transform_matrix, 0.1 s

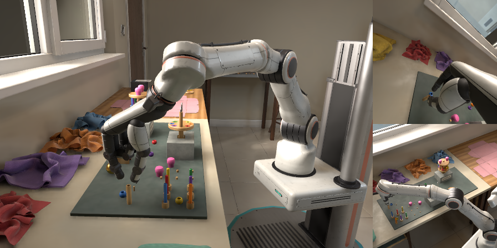R 734 307 92, 0 0 -100, 81 -58 0, 7, tips 22 47 177, 22 88 179, 9 62 106, -14 58 94, -30 55 84. Base. Camera 745 937 410, -23 -93 -30, -97 23 1
matrix: 0.583 0.812 0.002 0.734 0.812 -0.583 -0.004 0.307 -0.002 0.003 -1.000 0.092; gripper: 0.007; thumb: 0.022 0.047 0.177; index: 0.022 0.088 0.179; middle: 0.009 0.062 0.106; ring: -0.014 0.058 0.094; little: -0.030 0.055 0.084
base: 0.000 0.000 0.000

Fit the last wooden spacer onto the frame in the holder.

matrix: 0.583 0.812 -0.002 0.734 0.812 -0.583 -0.001 0.307 -0.002 -0.001 -1.000 0.083; index: 0.022 0.087 0.179; middle: 0.008 0.062 0.105
